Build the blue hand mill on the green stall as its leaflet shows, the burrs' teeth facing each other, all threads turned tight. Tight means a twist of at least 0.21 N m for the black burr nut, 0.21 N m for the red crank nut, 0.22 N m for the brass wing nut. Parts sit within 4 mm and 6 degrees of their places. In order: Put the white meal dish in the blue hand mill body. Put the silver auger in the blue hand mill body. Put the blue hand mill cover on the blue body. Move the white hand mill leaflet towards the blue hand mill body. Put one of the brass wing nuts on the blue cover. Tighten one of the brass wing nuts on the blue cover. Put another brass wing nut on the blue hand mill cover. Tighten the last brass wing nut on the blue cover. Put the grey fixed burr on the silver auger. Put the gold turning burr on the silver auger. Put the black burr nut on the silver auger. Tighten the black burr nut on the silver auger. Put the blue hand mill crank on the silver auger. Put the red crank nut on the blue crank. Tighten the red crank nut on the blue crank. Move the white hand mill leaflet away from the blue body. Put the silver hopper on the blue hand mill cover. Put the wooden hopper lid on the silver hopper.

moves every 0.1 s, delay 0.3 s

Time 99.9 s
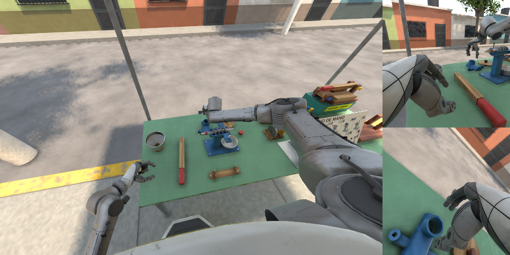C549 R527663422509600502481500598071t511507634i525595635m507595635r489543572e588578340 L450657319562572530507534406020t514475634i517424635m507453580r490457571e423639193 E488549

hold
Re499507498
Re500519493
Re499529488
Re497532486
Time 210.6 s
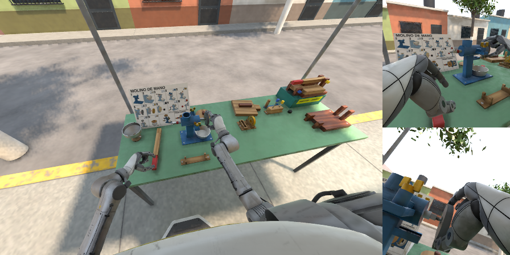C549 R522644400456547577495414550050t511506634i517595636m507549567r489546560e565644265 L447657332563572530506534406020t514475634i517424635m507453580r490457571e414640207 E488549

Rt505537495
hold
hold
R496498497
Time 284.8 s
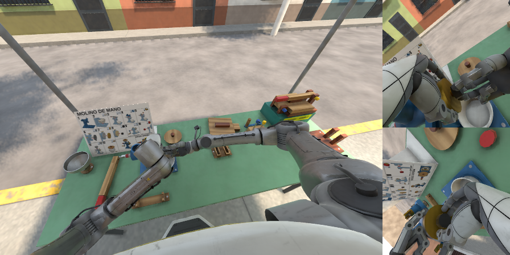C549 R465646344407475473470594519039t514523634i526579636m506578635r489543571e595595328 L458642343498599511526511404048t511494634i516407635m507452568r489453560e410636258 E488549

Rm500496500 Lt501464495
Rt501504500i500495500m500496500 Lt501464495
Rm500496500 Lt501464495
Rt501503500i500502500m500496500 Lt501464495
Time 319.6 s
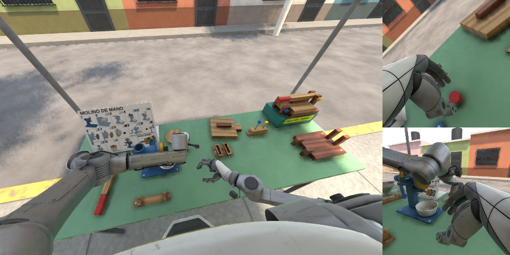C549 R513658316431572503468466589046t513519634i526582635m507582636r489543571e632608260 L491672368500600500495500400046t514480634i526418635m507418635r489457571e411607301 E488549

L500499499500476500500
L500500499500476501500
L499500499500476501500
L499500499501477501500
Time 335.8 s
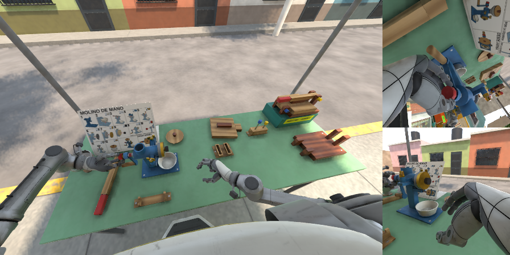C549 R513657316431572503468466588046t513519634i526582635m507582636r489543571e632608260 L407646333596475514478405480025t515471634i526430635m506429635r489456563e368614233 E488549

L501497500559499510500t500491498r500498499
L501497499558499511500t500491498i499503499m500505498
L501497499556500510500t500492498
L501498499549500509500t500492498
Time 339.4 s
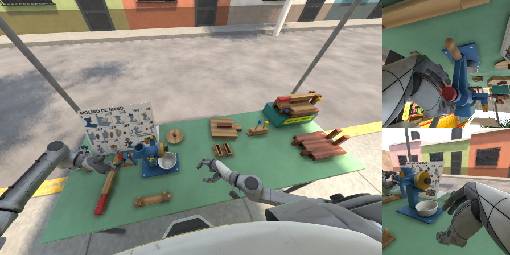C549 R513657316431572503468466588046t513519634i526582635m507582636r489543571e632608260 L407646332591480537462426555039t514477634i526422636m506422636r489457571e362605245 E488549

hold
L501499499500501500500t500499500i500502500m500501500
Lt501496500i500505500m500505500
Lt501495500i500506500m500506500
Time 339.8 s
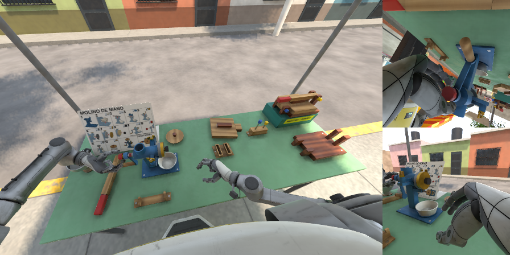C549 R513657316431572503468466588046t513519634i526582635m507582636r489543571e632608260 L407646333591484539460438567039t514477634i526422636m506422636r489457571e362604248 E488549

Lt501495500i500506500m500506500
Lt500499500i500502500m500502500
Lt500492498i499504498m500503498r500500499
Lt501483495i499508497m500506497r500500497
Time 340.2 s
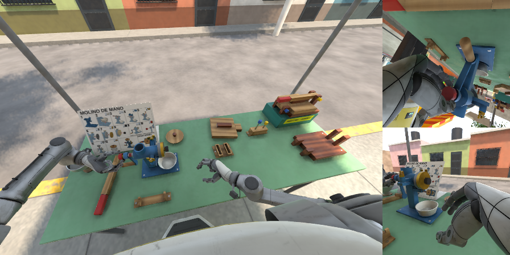C549 R513657316431572503468466588046t513519634i526582635m507582636r489543571e632608260 L407646332591484539460438568029t515473634i526428636m506427636r489457571e362603249 E488549

Lt502478494i499510497m500509497
L500499499501500500500t502477493i499511497m500508497r500500497
L500500499513500502500t502477493m500508497r500500497
L500500500530500506500t501479493m500507497r500500497
L500501501545499509500t501480494i498509497r500500497
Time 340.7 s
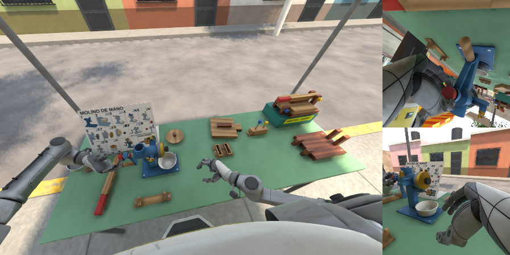C549 R513657316431572503468466588046t513519634i526582635m507582636r489543571e632608260 L407646333591484538461438567024t515471634i526430635m507430634r489457568e362603249 E488549

L500500501554499510500t501482495i498509498m500506498r500499497
L500500501558499511500t501483495i499508498r500499497
L500499502559499511500t501483495m500505498
L500498502558499511500t501484496r500499498
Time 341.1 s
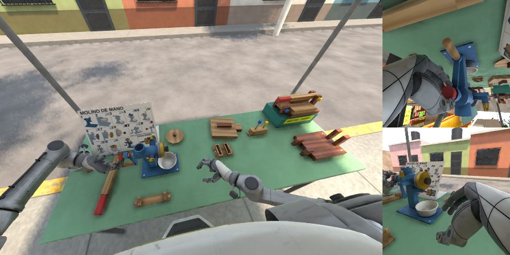C549 R513657316431572503468466588046t513519634i526582635m507582636r489543571e632608260 L407646333593475525470407521024t515471634i525429635m507430634r489456564e364608240 E488549

L500498502558499511500t500485496
L500498501559499511500t500486496i498508498r500499499
L500497501559499510500t500486496r499498499
L501497500558500510500t500486496
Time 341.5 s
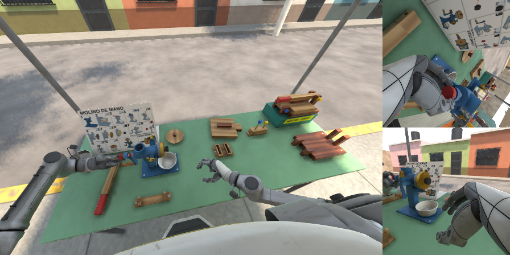C549 R513657316431572503468466588046t513519634i526582635m507582636r489543571e632608260 L407646333598479504485420442025t515470634i526429635m507430634r489455561e373619230 E488549

L501497500558500510500t500485496
L501497499553500510500t500485496
L501497498544500508500t500484496
L501498499529500505500t500485496
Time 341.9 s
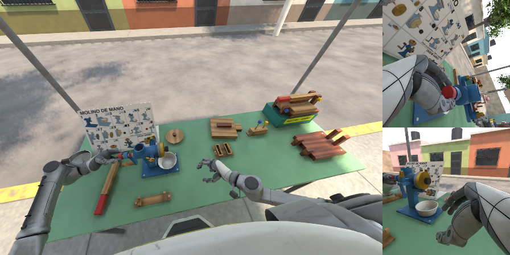C549 R513657316431572503468466588046t513519634i526582635m507582636r489543571e632608260 L407646333600500493493499400025t515470634i525429635m507430634r488453560e387630231 E488549

Lt500485496
Lt500485495
L500499499500501500500t500485496
Lt500485495
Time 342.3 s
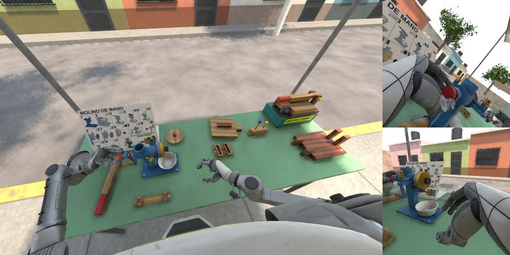C549 R513657316431572503468466588046t513519634i526582635m507582636r489543571e632608260 L407646333600508496493533406025t515470634i525429635m507430634r488453560e393634237 E488549

Lt500485496
Lt500493498i500504499m500502499
Lt500500501i500499500m500499500
Lt500501500
Li500499500m500499500
L501499499t500500499i500499500m500499500
Lt500501500i500498500m500498500
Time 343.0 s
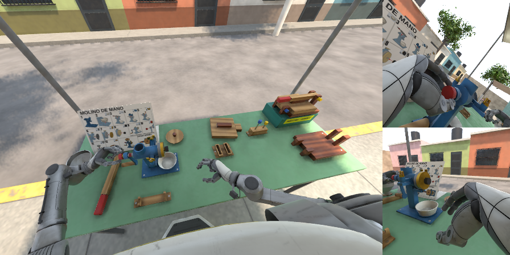C549 R513657316431572503468466588046t513519634i526582635m507582636r489543571e632608260 L407646333600508495493533406029t515473634i526427635m507427634r488453560e393633237 E488549

Lt499504500i500496500m500496500
hold
Li500497500r500501503
Lm500498501r501503507
L500500499487500498500r501503507
L500501499470500494500r500502507
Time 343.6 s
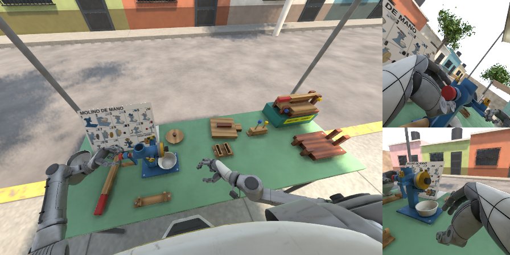C549 R513657316431572503468466588046t513519634i526582635m507582636r489543571e632608260 L407646333600508495492533406036t514476634i526423635m507424634r488453561e393633237 E488549

L500501499456500491500m500499500e476486480
L500501498447500489500r500500503
L500502498443500489500
L500502498442500489500
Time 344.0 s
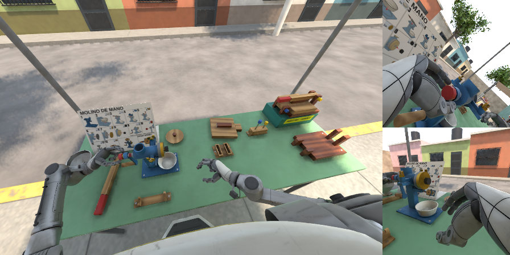C549 R513658316431572503468466588046t513519634i526582635m507582636r489543571e632608260 L407646333600495493493486401038t514476634i526422635m507422635r489457570e388631232 E488549

L501501497442500490500r500500501
L501500497442500490500
L500500497442500490500
L500499497441500489500
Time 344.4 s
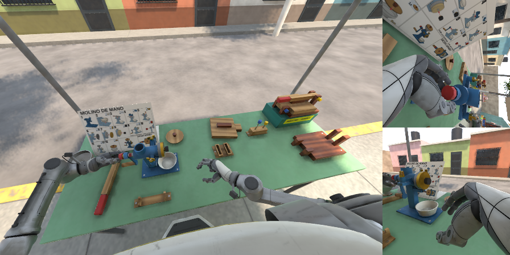C549 R513658316431572503468466588046t513519634i526582635m507582636r489543571e632609260 L408646333597477505484418445038t514476634i526422635m507422635r489456571e373620229 E488549

L501499497441500489500
L501498497442501489500
L500497497448501490500
L500496498457501492500
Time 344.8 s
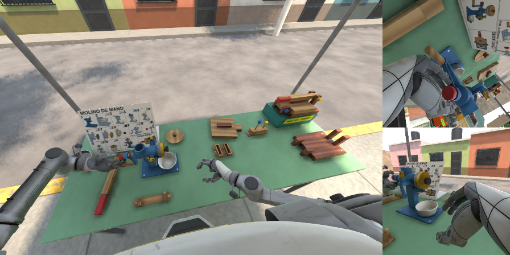C549 R513658316431572503468466588046t513519634i526582635m507582636r489543571e632608260 L408646333593475528468409525038t514476634i526422635m507422635r489456571e364608238 E488549

L501497499473501495500
L501498499489501497500
L501499499498501499500
hold
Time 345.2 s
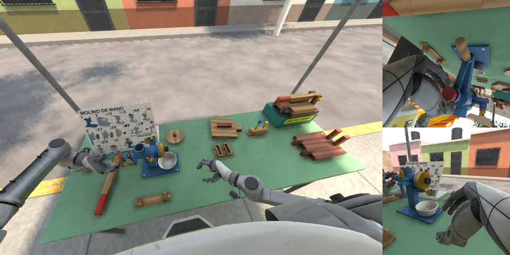C549 R513658316431572503468466588046t513519634i526582635m507582636r489543571e632608260 L407646333591484539460436566038t514476634i526422635m507422635r489456571e362603248 E488549

hold
hold
Lt500499500i500502500m500502500
Lt501496500i500505500m500505500
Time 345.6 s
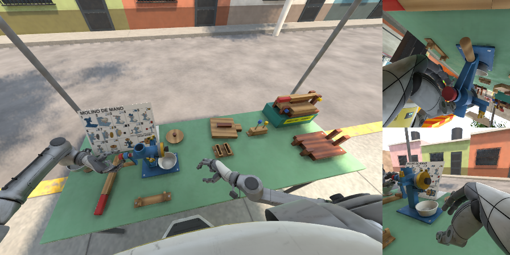C549 R513658316431572503468466588046t513519634i526582635m507582636r489543571e632608260 L407646333591484539460438567038t514476634i526422635m507422635r489456571e362603249 E488549

hold
Li500505500m500505500
L501499499t500497500i500504500m500504500
Lt500496499i500502499m500502499r500500499
Lt501483496i499507498m500507497r500500497
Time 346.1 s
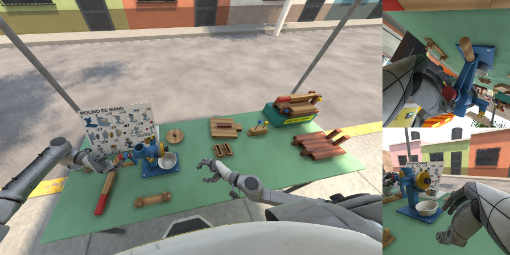C549 R513658316431572503468466588046t513519634i526582635m507582636r489543571e632608260 L407646333591484539460438567029t515473634i526428635m507427635r489456571e362603249 E488549

Lt503472491i498512496m499512495
L501499499505500501500t503472490i498513496m499512495r500500497
L500500499521500504500t502472490i498513496m499513495r500500497
L500501500538500507500t502474492r500500497
L500501500550500510500t502475492i499512497m500512496r500500497
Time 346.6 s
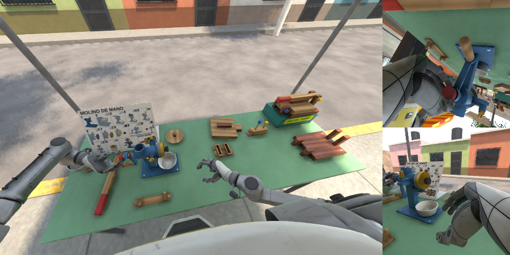C549 R513658316431572503468466588046t513519634i526582635m507582636r489543571e632608260 L408646333591483538461436566024t515470633i525430635m506429634r489456568e362603248 E488549

L500500501556499511500t501477493i499511497m500510497r500499497
L500499501558499511500t501480494i499509498m500508497r500499497
L500499502559499511500t501483495i498507498m500507497r500499497
L501498502559499511500t500485496i498506498m500506498r500499497
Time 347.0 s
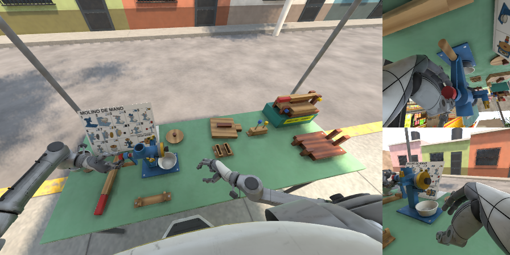C549 R513658316431572503468466588046t513519634i526582635m507582636r489543571e632608260 L408646333594475523472405511024t515471634i526431635m506430635r489456564e364608238 E488549

L501498501559499511500t500487496
L501497501559499511500t500486496r500499499
L501497500559499511500t500485496i499508498m500507498r500499499
L501497500559500510500t500481495i499509498m500509497
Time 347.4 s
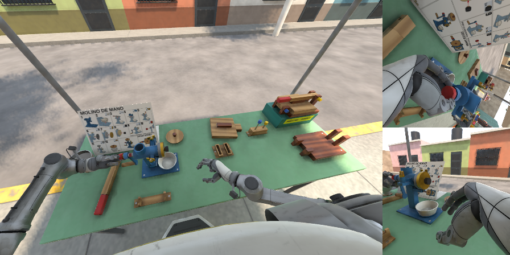C549 R513658316431572503468466588046t513519634i526582635m507582636r489543571e632608260 L407646333598480502487426434025t515470633i525429635m506429635r489455561e374620229 E488549

L501497499556500510500t500480495i499510498
L501497499549500509500t500481495
L501498499537500506500t500482495
L501499499520501503500t499484495i499509497m500508497
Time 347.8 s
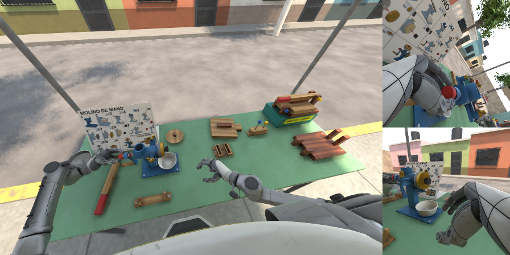C549 R513658316431572503468466588046t513519634i526582635m507582636r489543571e632608260 L407646333600503494494508401024t515470634i525429635m506429635r489454560e388631232 E488549

Lt499486496i499507498m500507498
Lt499487496m500506498
Lt499487497
L501499499500500500500t499492498i499504499m500504499
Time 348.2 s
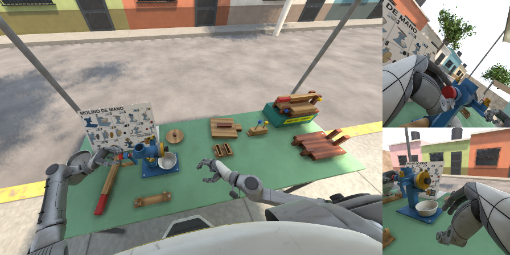C549 R513658316431572503468466588046t513519634i526582635m507582636r489543571e632608260 L407646333600509495492533406025t515470634i526430635m506429635r489454560e393633237 E488549

Lt500498500i500501500m500501500
Lt500500499i500499500m500499500
Lt500501500
Li500499500m500499500
Lt500501500i500499500m500499500
Lt500503500i500496500m500496500
Lt499504500i500494500m500494500r500502504
Lr500501506
Lm500498500r500501506
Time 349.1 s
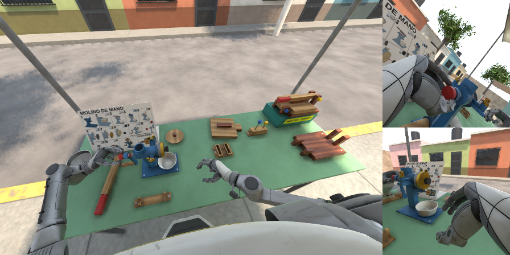C549 R513658316431572503468466588046t513519634i526582635m507582636r489543571e632608260 L408646333600508495492532406031t515473634i526427635m506426635r489454560e393633237 E488549

L500500499495500499500r500501506
L500500499479500496500r500501505
L500501499462500492500m501500500r500501504
L500501498451500490500
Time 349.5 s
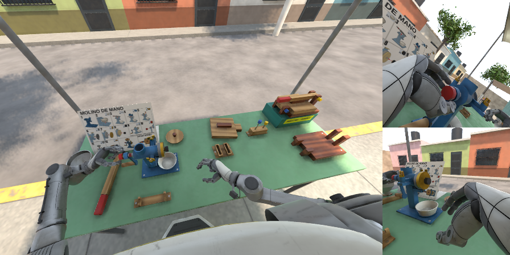C549 R513658316431572503468466588046t513519634i526582635m507582636r489543571e632608260 L408646333600508495492532406039t514477634i526422635m506422635r489455566e393633237 E488549

L500502498445500489500
L501502498442500489500
L501502498442499489500
L500501497442500490500e464467506
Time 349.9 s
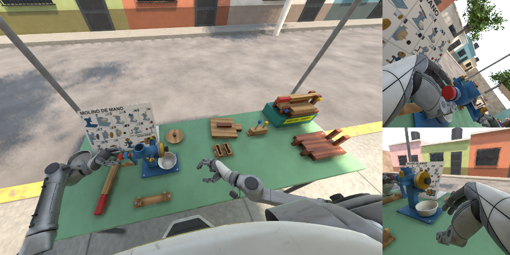C549 R513658316431572503468466588046t513519634i526582635m507582636r489543571e632608260 L407646333600493494492476403039t514477634i526422635m507422635r489457571e383628230 E488549

L500500497442500490500
L500499497441500489500
L501499497442500489500
L501498497442501489500
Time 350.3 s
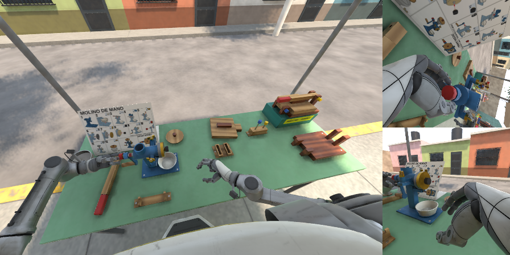C549 R513658316431572503468466588046t513519634i526582635m507582636r489543571e632609260 L408646333596475511480409463039t514477634i526422635m507422635r489457571e369615231 E488549

L500497497444501490500
L500497498452501491500
L501497499464501493500
L501497499481501496500
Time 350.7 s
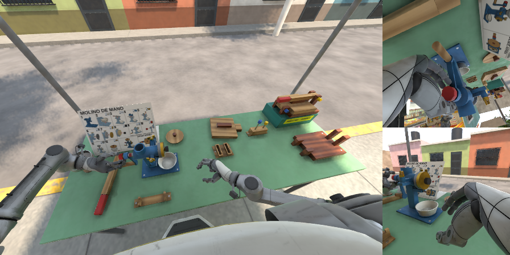C549 R513658316431572503468466588046t513519634i526582635m507582636r489543571e632608260 L408646333592476531466412534039t514477634i526422635m507422635r489457571e362605243 E488549

hold
L501499499500501499500
hold
hold
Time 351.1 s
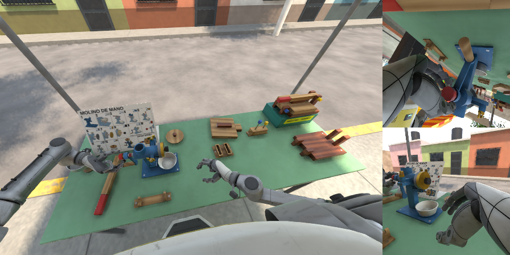C549 R513658316431572503468466588046t513519634i526582635m507582636r489543571e632608260 L407646332591484539460438567039t514477634i526422635m507422635r489457571e362603248 E488549

Lt500498500i500502500m500502500
Lt501496500i500505500m500505500
L501498499t501496500
Lt501496500i500505500m500505500
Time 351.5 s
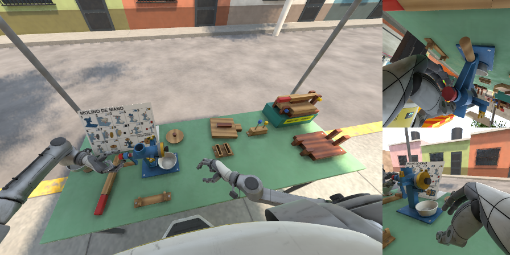C549 R513658316431572503468466588046t513519634i526582635m507582636r489543571e632608260 L408646333591483539460438567038t514476634i526422635m507422635r489457571e362603249 E488549

Lt501497500i500505500m500504500
Lt500501500i500501500m499500500
Lt501491498i499504499m499504498r500500499
Lt502480494i498509497m499509496r500500497
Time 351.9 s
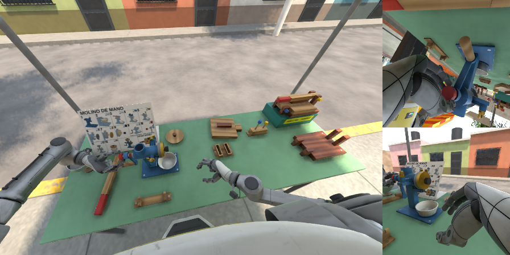C549 R513658316431572503468466588046t513519634i526582635m507582636r489543571e632608260 L408646333591483539460438567029t515473634i526427635m507428635r489457571e362603249 E488549

L501500500505500501500t502474491i498512496m500511495
L500501500521500504500t502476492m500509496r500500497
L500501500538500508500t502475492i499513496m500510497r500500497
L500501501550499510500t502476492r500500497
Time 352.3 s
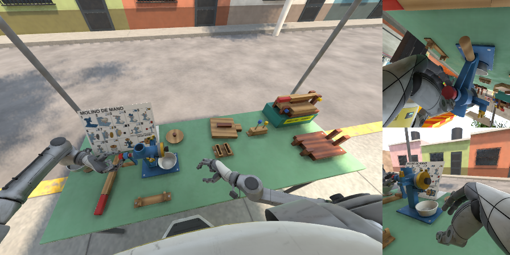C549 R513658316431572503468466588046t513519634i526582635m507582636r489543571e632608260 L408646333591482537461433563024t515470633i525429635m506431634r489457568e362603249 E488549

L500501501556499511500t502477493i498511497m500508498r500499497
L500500502558499511500t501479494r500499497
L500499502558499511500t501481495i498509498m500506498r500499497
L500498502559499511500t501483495i499508498m500505498r500499497
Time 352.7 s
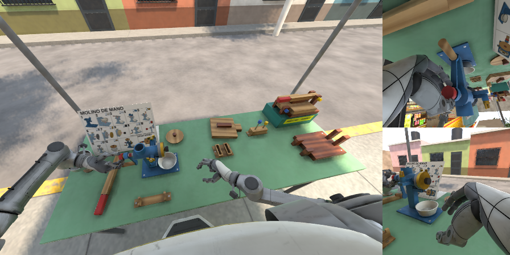C549 R513658316431572503468466588046t513519634i526582635m507582636r489543571e632608260 L408646333594475523472405511024t515471634i526430635m506431634r489456565e364608238 E488549

L500497502559499511500t500484496
L500497501559499511500t500485496i499508498r500499499
L501497501558499510500t500486496r500499499
L501497500558500510500t500486496m500505498
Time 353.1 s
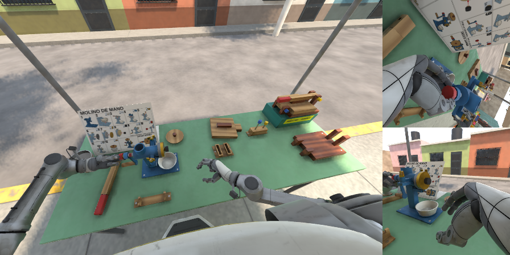C549 R513658316431572503468466588046t513519634i526582635m507582636r489543571e632608260 L408646333598481502487427433024t515470634i525429635m506430634r489455561e374620229 E488549

L501496499556500510500t500486496
L501497499549500509500t500485496m500506498
L501497499537500507500t500485496
L501498499520501503500t500484496i499509498
